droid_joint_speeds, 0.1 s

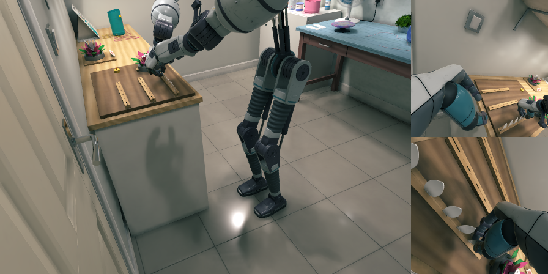R joints 67 63 -90 125 36 -93 54, 448 -350 869, -36 -52 -78, 91 -3 -41, 0, tips 21 48 153, 34 67 155, 9 67 154. L joints 128 62 -147 127 14 1 140, 512 111 1080, -25 -79 -57, -97 20 14, 16, tips 22 -32 153, 23 -83 155, 9 -55 92. Torso joints 554. Base. Camera 791 1078 1398, -31 -77 -56, -91 41 -7

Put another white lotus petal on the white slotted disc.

[0.02, 0.02, 0.02, 0.03, 0.03, -0.02, -0.01, 1.00, 0.000, 0.000, 0.000, 0.000, 0.000, 0.000, 0.000, 0.000, 0.000, 0.00, 0.00, 0.00, 0.00, 0.00, 0.00, 0.00, 0.86, 0.000, 0.000, 0.000, 0.000, 0.000, 0.000, 0.000, 0.000, 0.000, 0.000, 0.000, 0.000, 0.00]
